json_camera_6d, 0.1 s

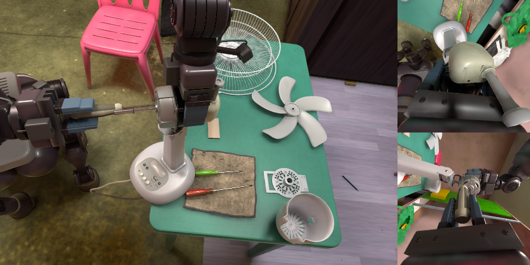R -206 -35 483, 96 -13 23, 2 -83 -56, 25. L -19 -54 489, -12 69 72, 26 72 -65, 74. Camera 1447, 10 -51 -86
{"right": {"position": [-0.206, -0.035, 0.483], "rotation": [-0.265, -0.541, 0.798, 0.024, -0.831, -0.555], "gripper": 0.025}, "left": {"position": [-0.019, -0.054, 0.489], "rotation": [0.959, -0.108, 0.263, 0.259, 0.717, -0.647], "gripper": 0.074}}

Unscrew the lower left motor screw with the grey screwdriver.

{"right": {"position": [-0.202, -0.040, 0.481], "rotation": [-0.230, -0.028, 0.973, -0.124, -0.991, -0.058], "gripper": 0.000}, "left": {"position": [-0.024, -0.055, 0.486], "rotation": [0.951, -0.102, 0.293, 0.274, 0.720, -0.638], "gripper": 0.065}}
